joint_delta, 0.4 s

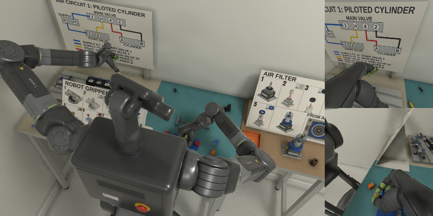R joints 43 34 -60 88 102 -86 -36, 305 -93 71, -61 -3 -79, -1 100 -3, 3, tips 17 34 124, 16 58 125, 7 45 63, -10 43 57, -22 42 52. L joints -41 124 21 111 49 -24 125, 531 303 271, 29 -51 -81, -86 -50 0, 96, tips 15 12 123, 21 -106 124, 4 -106 125, -13 -107 122, -28 -104 102. Torso joints 380. Base. Camera -355 -198 1159, 61 19 -77, 30 -95 0

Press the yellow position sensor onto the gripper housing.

R502496484482501511483497t500517494i503485494m500499500r500500500l500500500 L498501501499500500501500 B500500500
